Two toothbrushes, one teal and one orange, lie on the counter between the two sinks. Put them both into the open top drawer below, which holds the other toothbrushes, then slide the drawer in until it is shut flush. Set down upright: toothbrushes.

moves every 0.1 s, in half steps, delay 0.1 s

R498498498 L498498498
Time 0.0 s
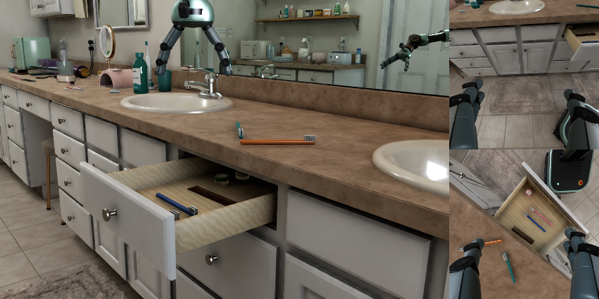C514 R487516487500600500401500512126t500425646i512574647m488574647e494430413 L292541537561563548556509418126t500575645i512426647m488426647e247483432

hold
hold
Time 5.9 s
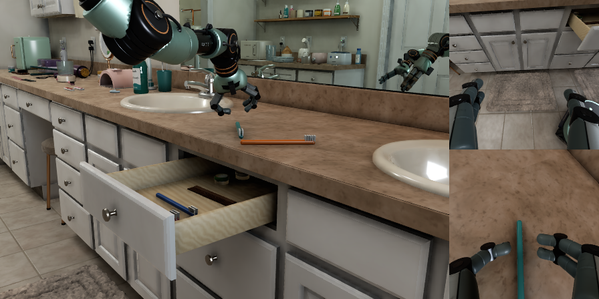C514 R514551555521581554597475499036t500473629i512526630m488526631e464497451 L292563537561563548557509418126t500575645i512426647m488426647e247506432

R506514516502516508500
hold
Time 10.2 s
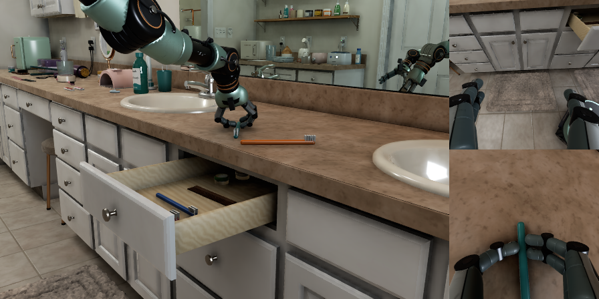C514 R515561558523582553597480489008t500484630i512509631m488510631e460493462 L292563537561563548556509418126t500575645i512426647m488426647e247506432

Rt500504498i500499499m500497499
Rt500505498m500496499
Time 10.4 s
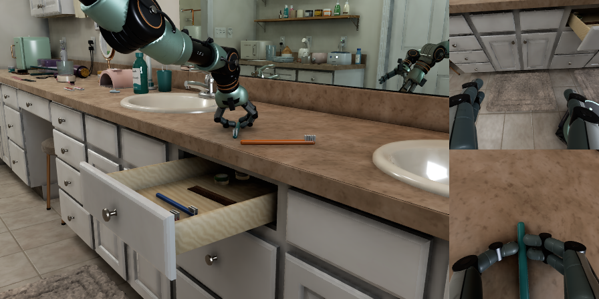C514 R515562558523582553597480489009t500483630i512507631m488511631e460493462 L292563537561563548556509418126t500575645i512426647m488426647e247506432

Rt500503499
Rt500503499
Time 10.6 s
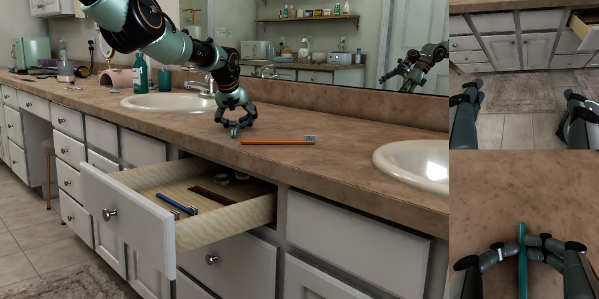C514 R515562558523582553597480489006t500485629i512507630m488510631e460493462 L292563537561563548556509418126t500575645i512426647m488426647e247506432

Rm500497499
Ri500499500
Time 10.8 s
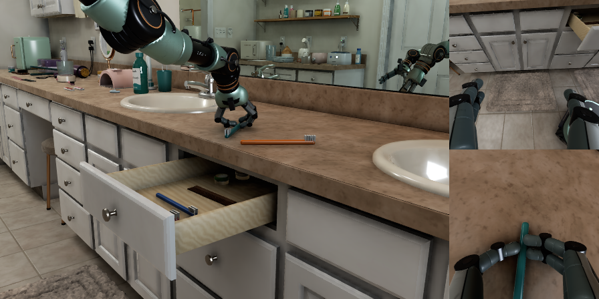C514 R515562558523582553597480489006t500486629i512507630m488510631e460493462 L292563537561563548556509418126t500575645i512426647m488426647e247506432

hold
hold
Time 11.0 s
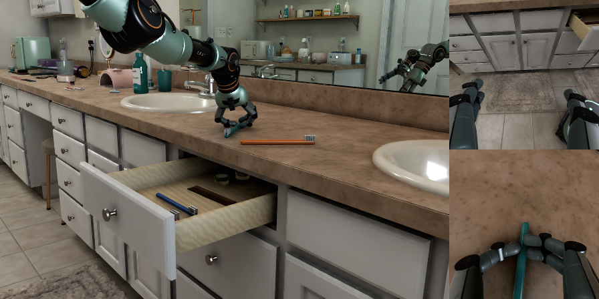C514 R515562558523582553597480489005t500486629i512507630m488510631e460493462 L292563537561563548556509418126t500575645i512426647m488426647e247506432

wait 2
R498496496
hold
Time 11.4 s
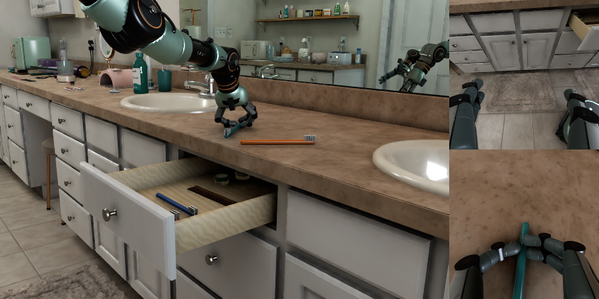C514 R515562558523582553597480489005t500486629i512506630m488510631e460493462 L292563537561563548556509418126t500575645i512426647m488426647e247506432

R500496496
hold
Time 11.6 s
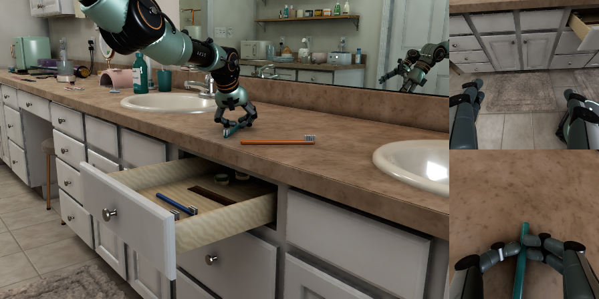C514 R515561558523582553597480489005t500486629i512506630m488510631e460493462 L292563537561563548556509418126t500575645i512426647m488426647e247506432

hold
R498482498
R494470496500498500500
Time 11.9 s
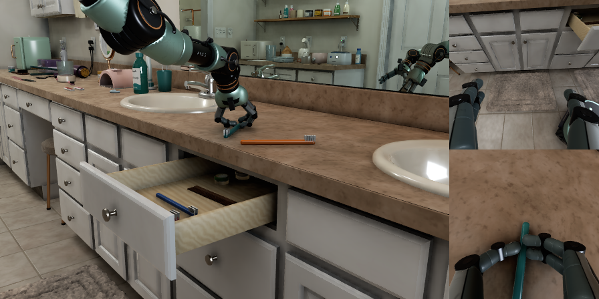C514 R515561558523582553597480489005t500486629i512506630m488510631e460493462 L292563537561563548556509418126t500575645i512426647m488426647e247506432

R474468486498490498500
R448474475496480498500m500496498
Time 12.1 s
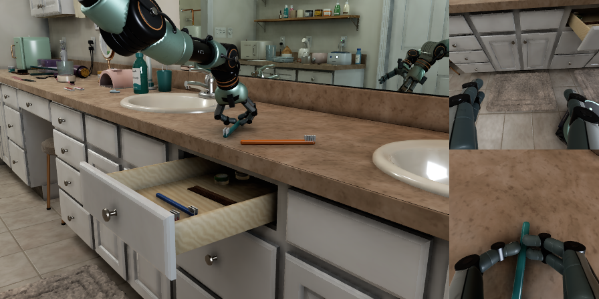C514 R515559558523582553597480489005t500486630i512506630m488510631e461494460 L292563537561563548556508418126t500575645i512426647m488426647e247506432

R423482461496472496500t500503498i500499499
R411490451496470496500t500504498m500495498
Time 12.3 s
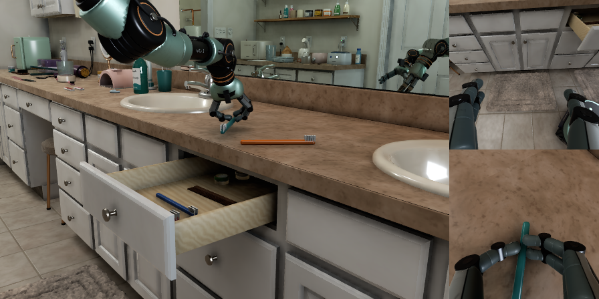C514 R510556556520582553598479496005t500486630i512506630m488510631e461498454 L292563537561563548556508418126t500575645i512426647m488426647e247506432

R405494443502468496500t500505498i500498499
R403492442506468498500
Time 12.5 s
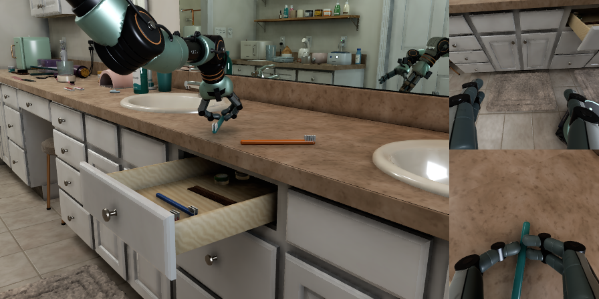C514 R501555551516583554597477506004t500486629i512506629m488509631e461502446 L292563537561563548556509418126t500575645i512426647m488426647e247506432

R405492439508468498500t500505497m500494497
R405496441508468498500t500506497i500498500m500493497
